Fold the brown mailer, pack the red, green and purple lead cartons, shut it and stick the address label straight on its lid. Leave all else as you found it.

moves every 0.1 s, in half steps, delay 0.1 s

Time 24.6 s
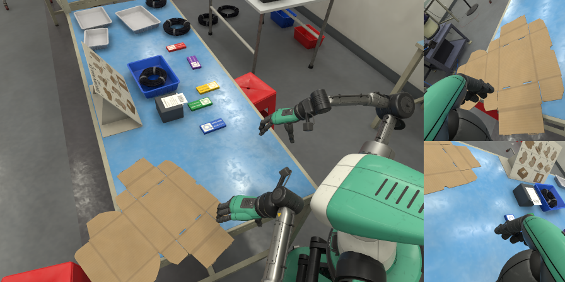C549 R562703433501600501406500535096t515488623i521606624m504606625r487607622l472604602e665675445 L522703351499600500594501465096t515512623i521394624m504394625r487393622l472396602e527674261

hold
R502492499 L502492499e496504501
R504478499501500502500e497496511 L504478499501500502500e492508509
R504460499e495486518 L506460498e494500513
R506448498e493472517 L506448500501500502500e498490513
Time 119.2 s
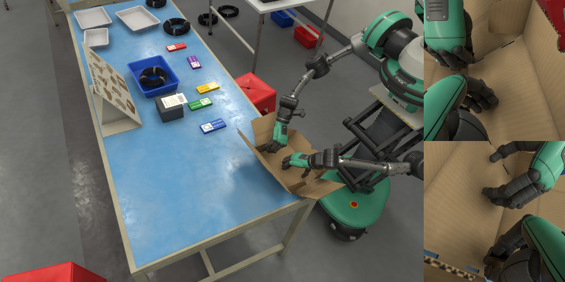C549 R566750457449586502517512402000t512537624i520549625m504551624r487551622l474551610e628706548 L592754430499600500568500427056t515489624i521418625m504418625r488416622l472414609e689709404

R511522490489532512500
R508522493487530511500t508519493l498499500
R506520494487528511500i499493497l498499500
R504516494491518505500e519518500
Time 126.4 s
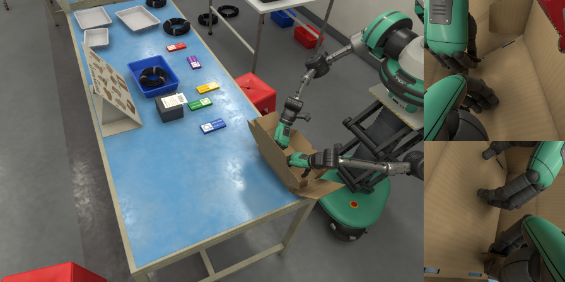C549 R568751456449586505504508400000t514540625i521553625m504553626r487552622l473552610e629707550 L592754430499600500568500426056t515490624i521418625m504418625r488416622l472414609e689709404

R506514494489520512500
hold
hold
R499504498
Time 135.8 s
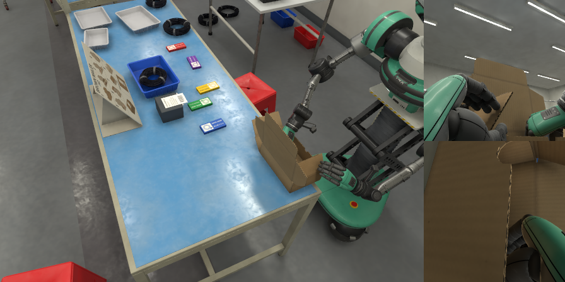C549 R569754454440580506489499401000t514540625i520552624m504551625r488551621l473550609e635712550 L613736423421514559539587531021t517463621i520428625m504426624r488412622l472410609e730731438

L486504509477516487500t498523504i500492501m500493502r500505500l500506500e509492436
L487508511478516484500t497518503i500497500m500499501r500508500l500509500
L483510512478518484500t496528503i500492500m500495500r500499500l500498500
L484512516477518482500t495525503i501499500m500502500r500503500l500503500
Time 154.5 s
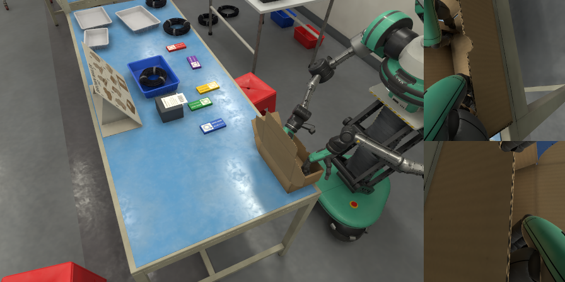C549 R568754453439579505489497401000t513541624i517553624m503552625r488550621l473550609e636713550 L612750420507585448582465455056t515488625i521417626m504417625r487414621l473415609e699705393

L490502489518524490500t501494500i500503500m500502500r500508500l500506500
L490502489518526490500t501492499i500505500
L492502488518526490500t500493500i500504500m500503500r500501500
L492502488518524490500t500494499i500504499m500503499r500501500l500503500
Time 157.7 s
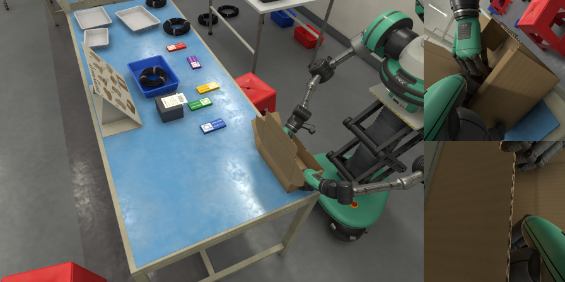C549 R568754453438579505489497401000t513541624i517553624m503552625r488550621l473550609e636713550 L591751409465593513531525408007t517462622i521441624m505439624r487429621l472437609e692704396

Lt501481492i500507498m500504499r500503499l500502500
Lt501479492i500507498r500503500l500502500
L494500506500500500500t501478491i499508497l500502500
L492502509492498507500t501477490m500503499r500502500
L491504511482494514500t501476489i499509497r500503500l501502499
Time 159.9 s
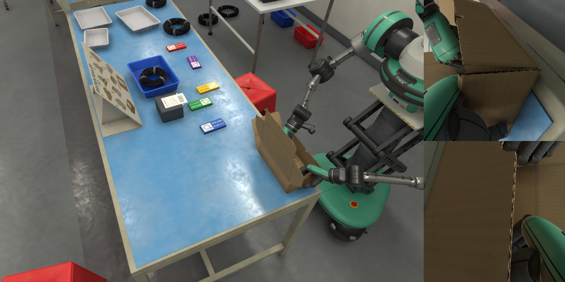C549 R568754454438579505489497401000t513541624i517553624m503552625r488550621l473549609e636713550 L590751409434570474538502408004t518464623i520445623m504444622r487442620l473442609e711711393

hold
hold
Lt501471486i500509496m500502499
Lt500475489i500507497m500501500
L495532512t500477490i500506498r500500501
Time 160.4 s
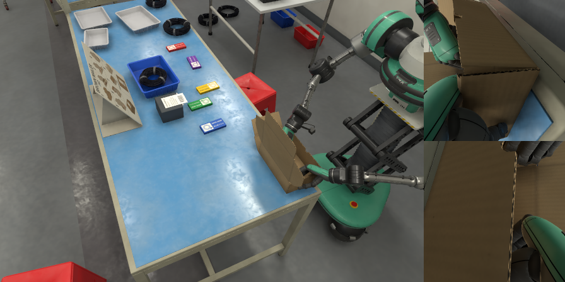C549 R568754454438579505489497401000t513541624i517553625m503552625r488550621l473549609e636713549 L590751409433569473539502408004t518463623i521445623m504444622r487442620l473442609e712711393

Lt500479491i500505498
Lt499480492i500504498m501500500
Lt499481492r500501500l500499500
Lt499483494i499503499m500499501
Lt499484495i499502500
Lt499485495i500501500
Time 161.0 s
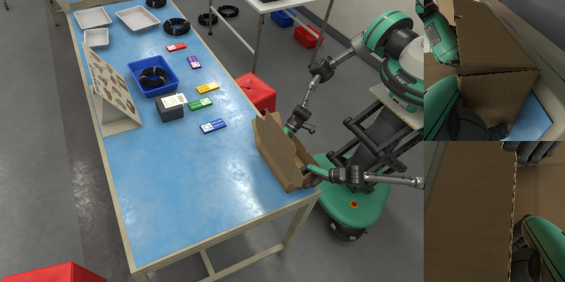C549 R568754454438579505489497401000t513541624i517553625m503552625r488550621l473549609e636713549 L590751410433569473539502408005t518464623i521445623m505443623r487443621l473441609e712711393

L495532510495504512500t499486495m500499500
Lt499486495
Lt498487496
Li499500500
Lt498488496m500499500
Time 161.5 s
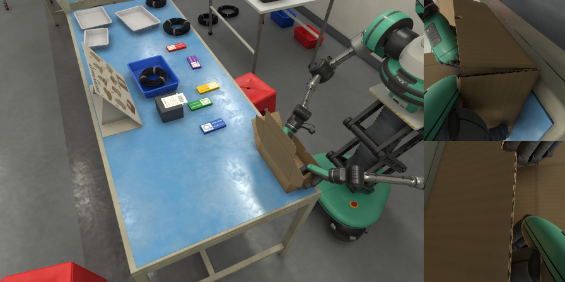C549 R568754454438579505489497401000t513541624i517554625m503552625r488550621l473550609e636713549 L590751410432569474538502408008t518466624i521445623m504442624r487443621l473441609e712711393

Lt498488496i500499500
L497534509t498489496
Lt498490497
Li500499500
hold
Lt498490497
Li500499501m500499501
hold
R495506497500500500500 L495506497500500500500
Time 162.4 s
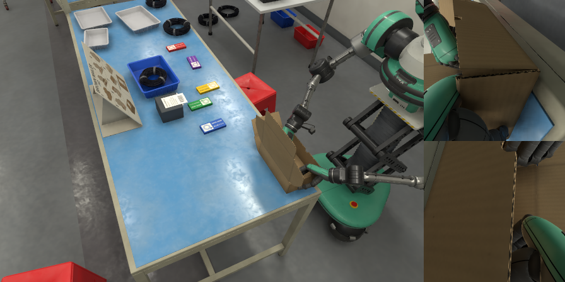C549 R568754454438579505489497401000t513541624i517554625m503552625r488550621l473550609e635713549 L590751410432568474538502408011t517468624i521442624m504440624r487443621l473441609e712711393

hold
Lt500490498i500501500m500501500
R500506500501500497500 Lt500491498i500502499
hold
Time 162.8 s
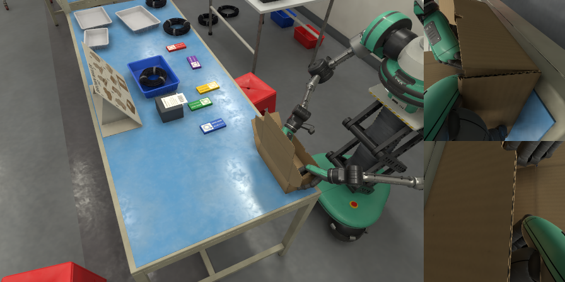C549 R567754453438578505489497401000t514541624i518554625m503552625r488550621l473550609e636713550 L589751409434570474539502408010t516466624i521441625m504440625r487442621l473441609e711711393

R501512497501500497500t505532484i502484493m502492495 L499510504
R505524496506500494500t504526488i502487495m502493496r500498499 L501524508497504509500
R509534495510498491500t503522491i503490496m501494497r500499500 L502534512496504514500
R509536495t502519493i502492497m500495498l500501500 L503536510495504512500i500501500
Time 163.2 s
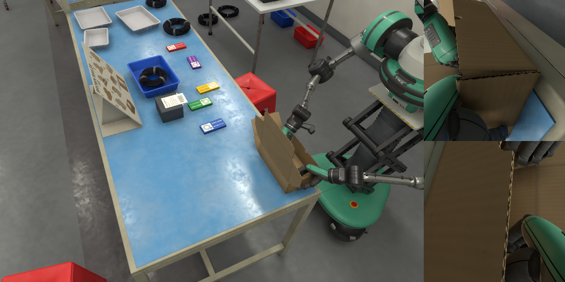C549 R567754453439579506488499401000t514541624i518554625m504552625r488550621l473549609e635712549 L589751410432568473539502408010t517467624i521442624m504441625r487443621l473441609e712711393

Rt502517494i502493497m500496498
R510538497504500492500t502516494i501494498
Rt502516494m500497498
Rt502515495i502495499l500501500
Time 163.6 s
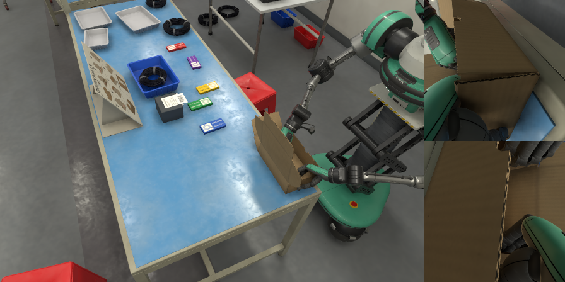C549 R567754453439579507488500401000t514540625i519554625m504552625r488550621l473550609e634712548 L589751410431567473539503408011t516468625i521443624m504441625r487443621l473441609e712711393

Rt502514495
hold
R494506496502500499500l499501501 L494506496500500500500
Rm500498499
hold
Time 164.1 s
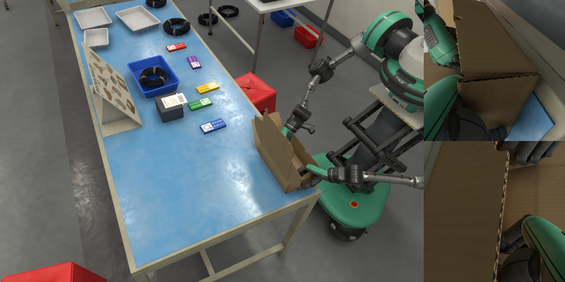C549 R566753453439579508488500401000t515539625i521554625m504551625r488550621l473552609e634712548 L589752409435571473540501408010t515466624i521442624m504441625r487443621l473441609e711711393

Lt501490497i500503499m500501499
Rl500499500
Lt500490497m500501500
R506518500501498496500t500513496 L502514506500504506500
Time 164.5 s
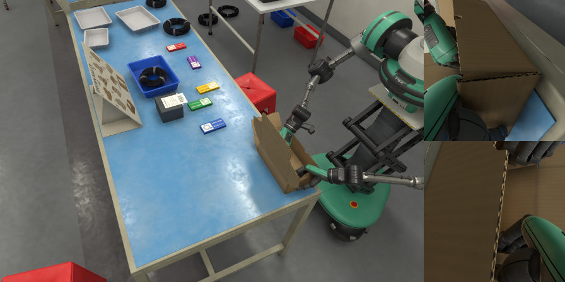C549 R566753453439579508488500401000t515539625i521554625m504552625r488550621l472552610e634712548 L589751409433569472540502408009t516466624i521443624m504442624r487443621l473441609e711711393

R513532502502498493500l500499499 L506526511497506511500
R516542503503498491500 L506534513495506512500
R515542501504498492500i500496498 L506536511t499488497i500501500
L505536509
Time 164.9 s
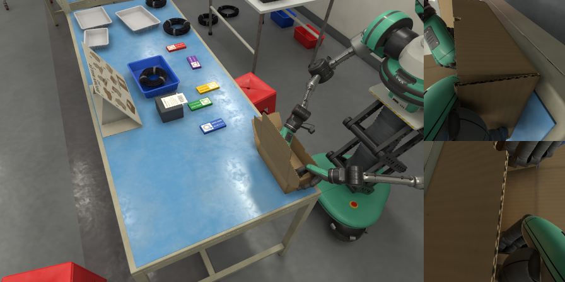C549 R567753453440580506489500401000t514539625i520554625m504552625r488550621l472550609e634712548 L589751410430566473539503408011t516469625i521444623m504442624r487443621l473441609e712711394

R511542501
hold
Lt502479493i500504499m500502499
Lt504468486i499510496m500505497r500502499l500501500
Lt505462482i499513494m500507497r501503499
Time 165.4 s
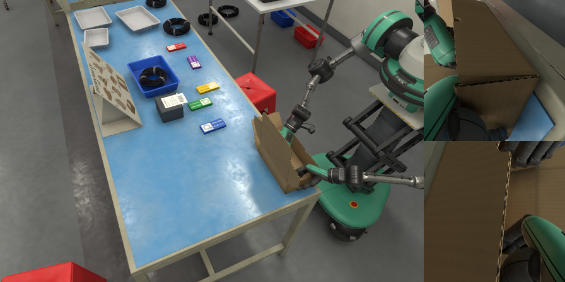C549 R567754453439579506489499401000t513539625i519554625m504552625r488550621l472550609e635712548 L589752410431568473539502408010t515468625i521445624m504442624r487443621l473441609e711711393

Lm500505498
Lt505462482i500513494m500505498l500501500
hold
Ll500501500
Ll500501500
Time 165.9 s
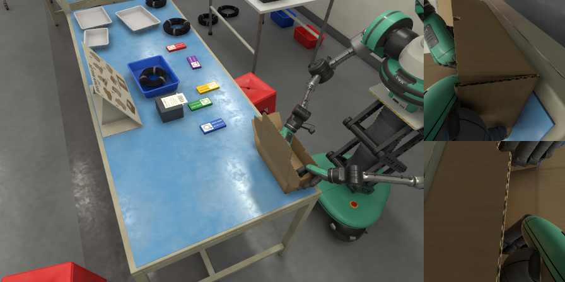C549 R567754453439579506489499401000t513539625i519554625m504552625r488550621l472550609e635712548 L589752410432568472540502408006t515467625i521446623m504445623r488444620l473443609e711711393

hold
R511538501t502508498i501498500m500499500 L503532510l500501500
R511534501t500501500i500499500m500499500 L503530510
R511530501t500499500i500501500m500501500r500501500l500501500 L502526508499506509500
R508524499t500499500i500502500m500502500r500502500l500502500 L502522508
R506518500t501499499i501503500m500503499r500503500l500503500 L502518508499504509500
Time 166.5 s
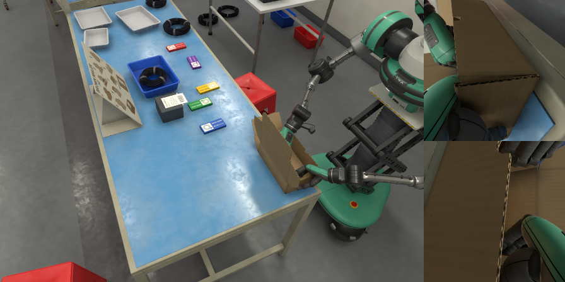C549 R567754453440580506489500401001t512537626i518554625m504552625r488550621l472551609e635712548 L589752410432568472540502408006t515466625i521446623m504445623r488444620l473444609e712711393

R504514501t501499500i501505501m500503500r500504500l500503500 L500516506l500501500
R504492501t502493499i501512501m500509500r500508500l499511500 L500514506
R502450499i501516502r500509500 Lt505465482
R500414500501498496500t502497498i502512501m500504500 L502514506498504507500l500502499
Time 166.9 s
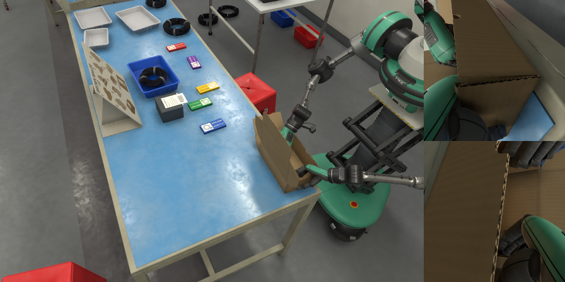C549 R569753453442581508489502401008t513533625i519557624m504557625r488555621l472556609e634712549 L589752410432568472540502408004t515464624i521447623m504445623r488444621l473443609e712711393

R502406508501492491500t501494498i502507500m500506500r500509501l499507501 Lr500503499
R508428518502484487500t501493499i501505500m500508500r500510501l500510501
R513458527502478480500t500494500i500503500 L501514504
R517484532503474476500t500498501i500499500l501505500
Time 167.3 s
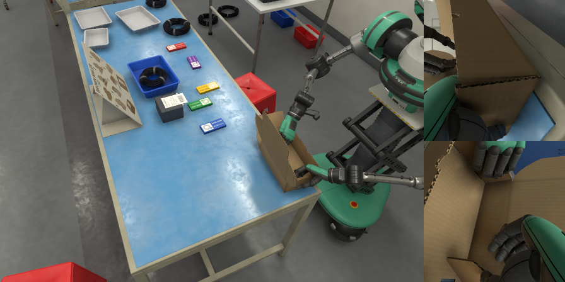C549 R570736455445583505495503400027t515526623i521570625m504566625r488566622l471568609e630707552 L589752410431567473539502408004t515464624i522446623m504444623r488443621l473443609e712711393

R517494534502472474500
R519498534502470474500
R517498534502470474500
R517500534502470474500
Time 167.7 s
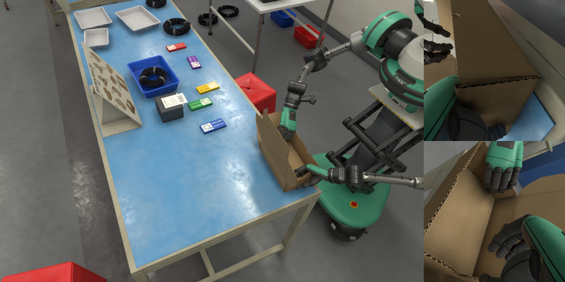C549 R575734462460591497515503401031t515524624i521570625m504569625r488570622l472572609e627702558 L589751410431567473538502408004t515464624i522446623m504444623r488443621l473443609e712711393

R517500534502472474500
R515498527501476479500
hold
hold
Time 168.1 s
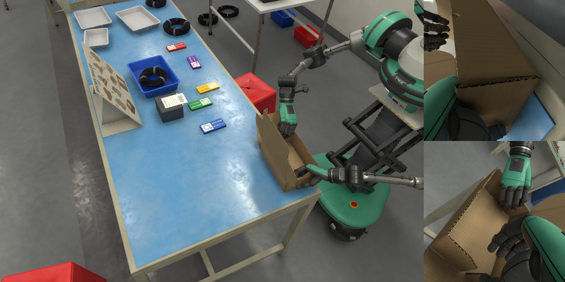C549 R579734468476597492535501406031t515524624i521569625m504570625r488570622l472572609e626700560 L589751410431567473538502408004t515464624i522446623m504444623r488443621l473443609e712711393

R499502498499500498500
hold
R498502501
R505514503502502499500t500502500i500501500r500498500l500498500
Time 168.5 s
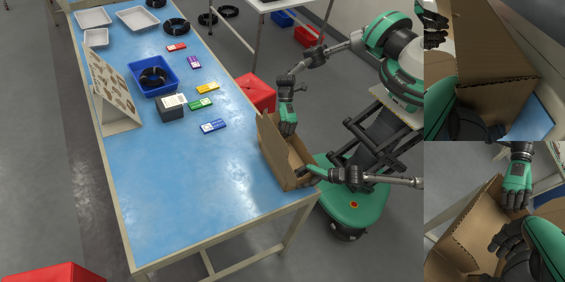C549 R580734468478597491536500407031t515524624i521569625m504570625r488570622l472572609e626700560 L589751410431567473538502408004t515464624i522446623m504444623r488443621l473443609e712711393

R516536505502508499500t500507499i500498500m500499500
R521556506500510500500t500501500i500501500m501500500
R512564505t500505499i500498500m500498500
R504556501t500497500i500499500m500499500
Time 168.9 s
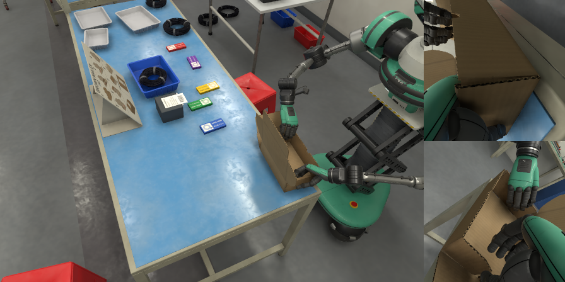C549 R582740470478597493532500405026t515528624i521569625m504569625r488569622l472571609e629702563 L589752410431567473538502408004t515464624i522446623m504444623r488443621l473443609e712711393

R499532498
R499510498
hold
Rt500503500i500497500m500495500r500494500l500495500
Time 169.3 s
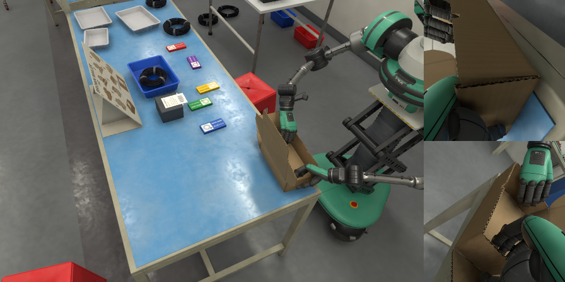C549 R583747470478597492532500405028t515525624i521568625m504568625r488568622l472571609e631705563 L589752410431567473538502408004t515464624i522446623m504444623r488443621l473443609e712711393

hold
Ri500497500m500495500r500494500l500495500
Rt500503500i500497500m500495500r500494500l500494500
Ri500497500m500495500r500494500l500494500
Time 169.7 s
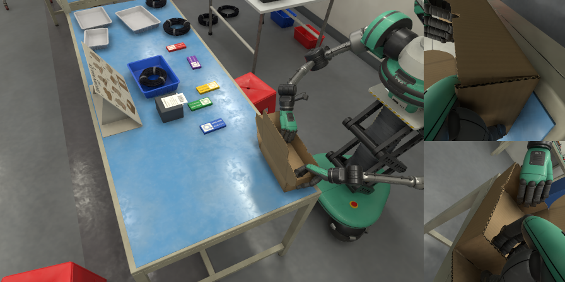C549 R583747470478597492532500405021t515528624i521565625m504563625r488562622l472565609e631705563 L589752410431567473538502408004t515464624i522446623m504444623r488443621l473443609e712711393

Rt500503500i500497500m500495500r500494500l500494500
Rt500503500i500496500m500495500r500494500l500494500
Rt500503500m500495500r500494500l500494500
Rt500503500i500496500m500495500l500494500
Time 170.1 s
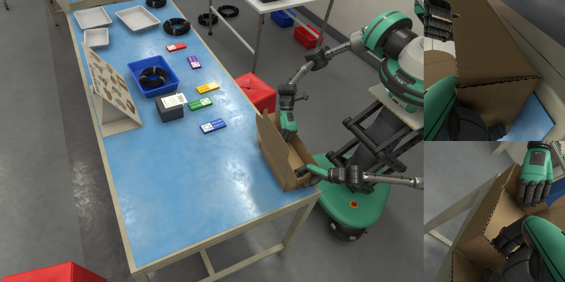C549 R583747470478597492532500405012t515531624i521561625m504556625r488554622l472557610e631705563 L589752410431567473538502408004t515464624i522446623m504444623r488443621l473443609e712711393

Rt500504500i500496500m500495500
Ri500496500 Lt505467483m500506497r500504498l501502500
Rt500504500i500496500
Rt499504500i500496500
